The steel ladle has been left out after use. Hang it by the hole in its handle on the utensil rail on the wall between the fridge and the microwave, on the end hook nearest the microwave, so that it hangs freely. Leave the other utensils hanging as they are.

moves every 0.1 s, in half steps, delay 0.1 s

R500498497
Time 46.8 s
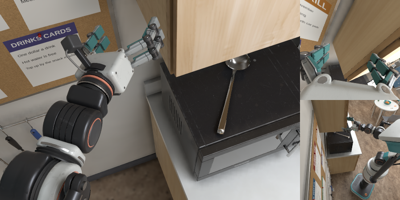C560 R483623364529518594591464479120e430610188

R500500497
R503506497e500508500
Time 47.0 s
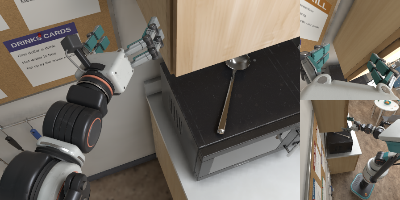C560 R483623364529518594591464479120e430610188

R503514497e499518501
R500522497e500526500
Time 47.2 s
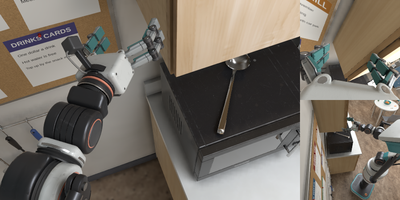C560 R483624364529518594591464479120e430610188

R500528497e500532500
R503536497e500538500
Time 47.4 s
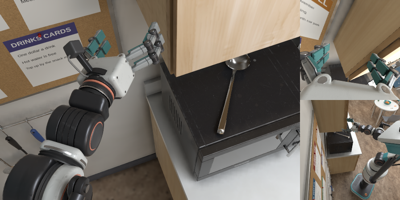C560 R483627364529518594591464479120e430613188

R503542497e500540500
R500548497e500540500
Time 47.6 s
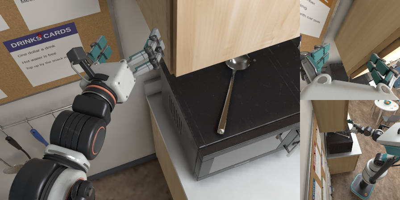C560 R483632364529518594591464479120e430617188

R500546497e500540500
R501540499e500540500
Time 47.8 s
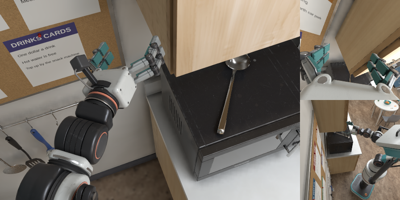C560 R483638364529518594591464479120e430622188

R501536499e500540500
R500536497e500540500
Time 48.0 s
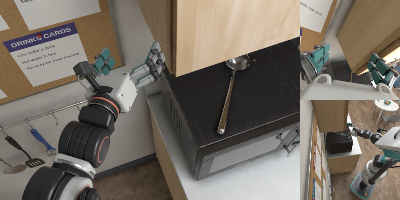C560 R483642364529518594591464479120e430626188

R501538496e500540500
R501536496e500540500
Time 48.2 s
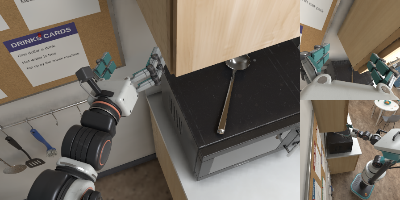C560 R483647364529518594591464479120e430631188

R501538499e500540500
R501540499e500540500
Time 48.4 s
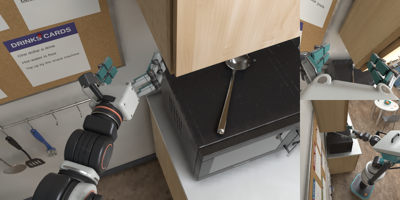C560 R483651364529518594591464479120e430635188

R501538499e500540500
R500536497e500540500
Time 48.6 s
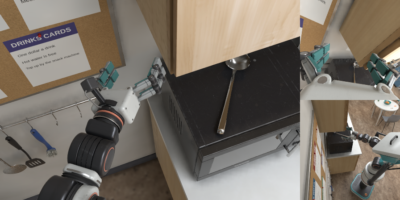C560 R483656364529518594591464479120e430639188

R500536497e500540500
R501538496e500540500
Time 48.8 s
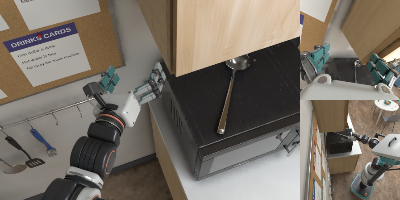C560 R483660364529518594591464479120e430644188

R503538497e500540500
R501536499e500540500
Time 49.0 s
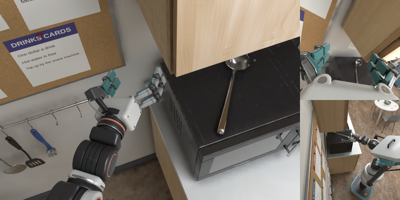C560 R483665364529518594591464479120e430648188

R501538499e500540500
R500538497e500540500
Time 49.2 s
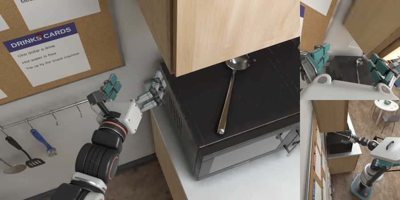C560 R483669364529518594591464479120e430653188

R500538497e500540500
R500536497e500540500
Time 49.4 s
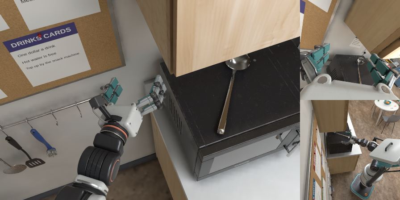C560 R483674364529518594591464479120e430657188

R501536499e500540500
R501540499e500540500
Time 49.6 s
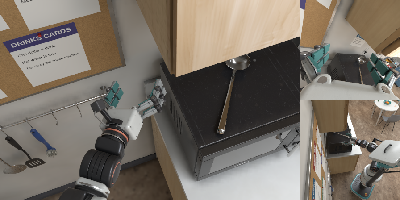C560 R483678364529518594591464479120e430662188

R501540499e500540500
R501538496e499540499
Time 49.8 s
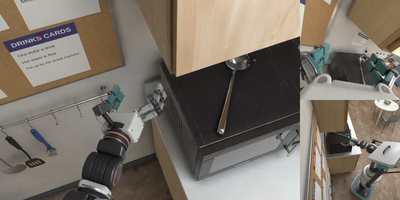C560 R483683364529518594591464479120e430666188

R501534496e499540499
R500536497e500540500
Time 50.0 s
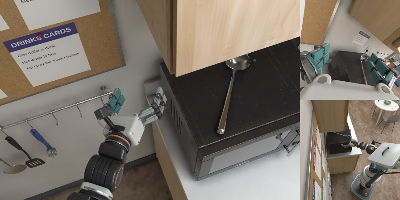C560 R483687364529518594591464479120e430671188

R501538499e500540500
R501538499e500540500
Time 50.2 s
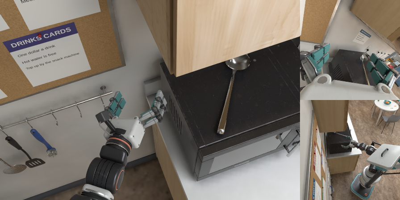C560 R483691364529518594591464479120e430675188

R501534499e500540500
R500528497e500540500
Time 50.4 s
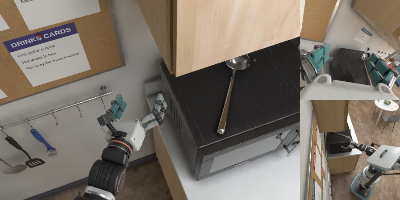C560 R483696364529518594591464479120e430680188

R500522497e500536500
R500514497e500522500
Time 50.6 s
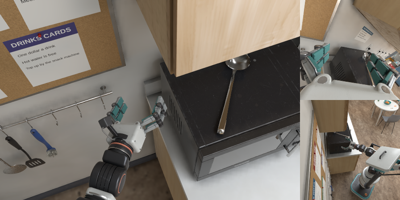C560 R483699364529518594591464479120e430684188

R501504499e500508500
R501500499
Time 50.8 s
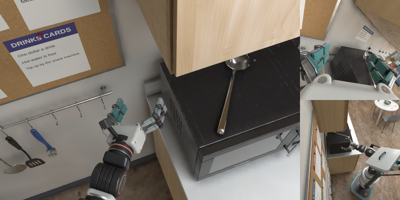C560 R483700364529518594591464479120e430687188

hold
hold
R504504501496498496493
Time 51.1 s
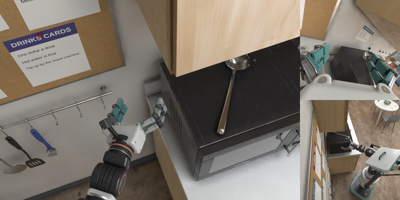C560 R483700364529518594591464479120e430687188

R507508504493496490483
R514504508490494488500
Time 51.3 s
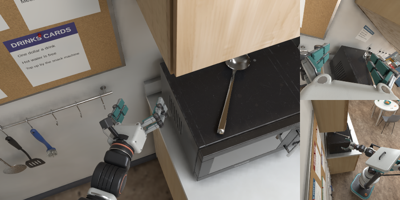C560 R483701364528520594590462481120e429687189

R523500508487494488471
R531498507487492488500
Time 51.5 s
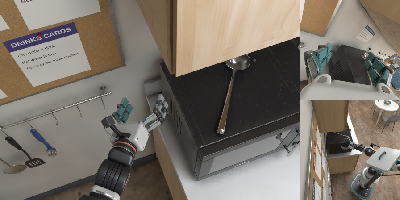C560 R485701365527522594589456485100e429686191

R537498507488490486487
R541498505489490485500
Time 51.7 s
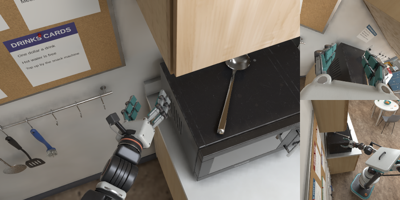C560 R489702366525526593587452490088e427684194

R544500505489488485484
R545502504491482483500
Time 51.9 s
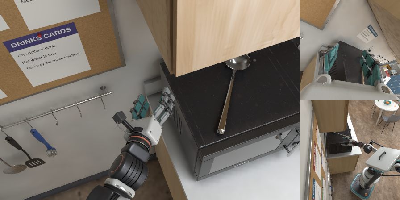C560 R493702367522528593584446496076e425682199

R545504504494478480482
R545506501495476479500
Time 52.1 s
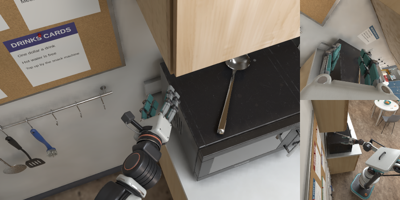C560 R498702368517530594581441504063e423680205

R547508499496474478482
R547508497499472477500
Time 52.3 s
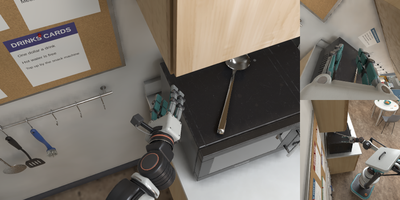C560 R503703368510530595575435513048e422677212

R546506494502470477484
R549506491503470476500
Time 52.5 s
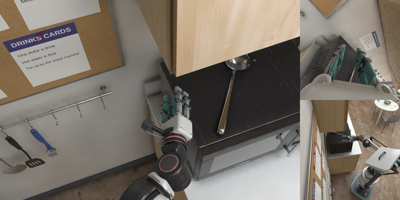C560 R508704368502530595567429521034e423675219

R553504489502472477500
R558502488503470479500
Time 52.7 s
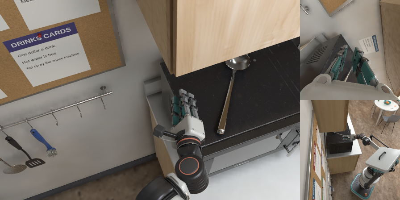C560 R514705367494529596557423527024e426673226

R563502485503470479500
R570500483503470479500
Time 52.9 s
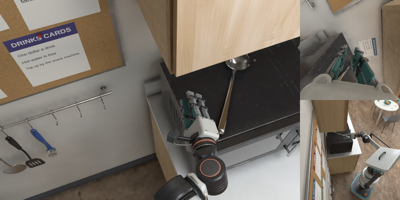C560 R521706366485528595547418532024e432671233

R574496481505470480500
R576496480505470480500
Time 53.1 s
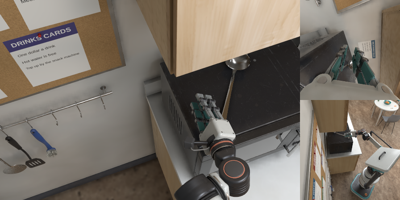C560 R529705364476528593536414535024e440669240

R576498480503470479500
R571500479503470479500
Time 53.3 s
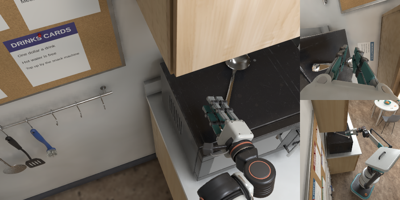C560 R537705362468528590525411537024e450669246

R566502479505470480500
R554506479508470480500
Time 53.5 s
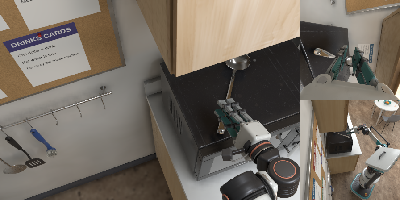C560 R545706359459530586513408538024e460670251

R544512481506468479500
R535516483505468480500
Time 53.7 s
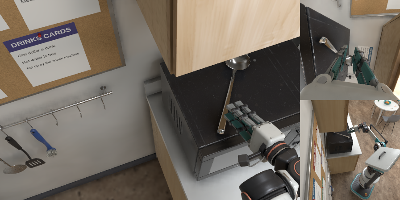C560 R552707357452531582501407536024e470672255

R525518485506470481500
R515524487508470483500
